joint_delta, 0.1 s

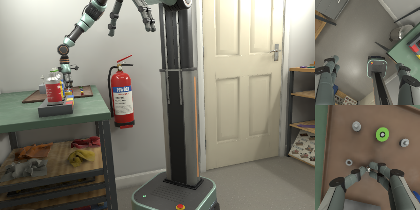R joints -37 60 64 81 -44 -102, 167 -657 882, 0 0 -100, 35 94 0, 7, tips 0 -13 146, 12 13 147, -12 11 147. L joints 39 -1 76 0 -115 90, 596 232 1135, 0 0 -100, 0 -100 0, 126, tips 0 75 145, 12 -74 147, -12 -74 147. Torso joints 945. Base. Camera 1215 728 1058, -81 -55 -20, -55 84 -6

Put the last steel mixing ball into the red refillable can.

R500500499500500499495t500503500i500496500m500502500 B500500500
